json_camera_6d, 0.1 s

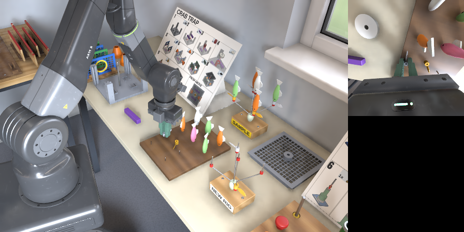R -31 57 1113, -1 77 63, 82 37 -44, 11. Base. Camera 1548, 1 -77 -64
{"arm": {"position": [-0.031, 0.057, 1.113], "rotation": [0.578, -0.511, 0.637, 0.816, 0.374, -0.441], "gripper": 0.011}, "base": [0.000, 0.000, 0.000]}

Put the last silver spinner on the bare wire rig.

{"arm": {"position": [-0.031, 0.046, 1.105], "rotation": [0.578, -0.511, 0.636, 0.816, 0.374, -0.441], "gripper": 0.008}, "base": [0.000, 0.000, 0.000]}
